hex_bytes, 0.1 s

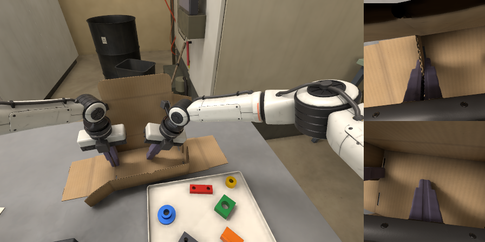R -119 512 414, -47 87 13, 87 42 27, 0. L -243 518 389, -3 100 9, 97 0 25, 3. Base. Head -10 40. Camera 534, 0 64 77, 100 0 0

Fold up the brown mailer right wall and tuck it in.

8487C56E7800800800FFF800800800800800800FFF800800800800800
